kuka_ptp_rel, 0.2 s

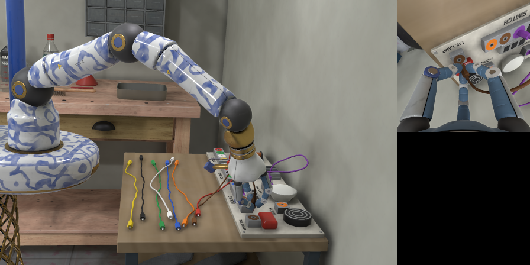R joints 16 58 -6 63 30 55 -89, 690 -128 73, 24 26 -93, 54 76 36, 6, tips 0 -12 144, 10 6 145, -9 5 144. Torso joints 529. Base. Camera 665 -1264 562, -10 96 -27, 99 13 6

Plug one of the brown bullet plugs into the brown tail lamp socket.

PTP_REL {A1 -0.16, A2 0.71, A3 -0.83, A4 -0.39, A5 2.07, A6 -0.19, A7 -0.96}
GRIP(9.4)
